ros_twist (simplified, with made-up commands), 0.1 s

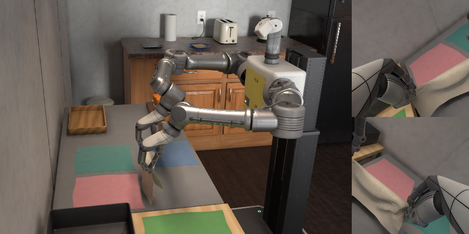R 647 197 137, 1 0 -100, 100 -1 1, 0, tips 18 49 131, 24 64 134, 6 54 136, -11 53 131. L 660 395 155, 1 0 -100, -100 0 -1, 0, tips 19 -54 130, 24 -67 135, 7 -59 134, -11 -60 131. Base. Camera 862 1627 853, -21 -90 -38, -98 22 3

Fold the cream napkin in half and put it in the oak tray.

right_twist: {linear: {x: 0.007, y: 0.003, z: -0.005}, angular: {x: 0.00, y: 0.00, z: 0.00}}
right_gripper: {position: 0.000}
right_thumb: {thumb_x: 0.000, thumb_y: 0.000, thumb_z: 0.000}
right_index: {index_x: 0.000, index_y: 0.000, index_z: 0.000}
right_middle: {middle_x: 0.000, middle_y: 0.000, middle_z: 0.000}
right_ring: {ring_x: 0.000, ring_y: 0.000, ring_z: 0.000}
left_twist: {linear: {x: 0.000, y: 0.000, z: 0.000}, angular: {x: 0.00, y: 0.00, z: 0.00}}
left_gripper: {position: 0.000}
left_thumb: {thumb_x: 0.000, thumb_y: 0.000, thumb_z: 0.000}
left_index: {index_x: 0.000, index_y: 0.000, index_z: 0.000}
left_middle: {middle_x: 0.000, middle_y: 0.000, middle_z: 0.000}
left_ring: {ring_x: 0.000, ring_y: 0.000, ring_z: 0.000}
cmd_vel: {linear: {x: 0.000, y: 0.000}, angular: {z: 0.00}}
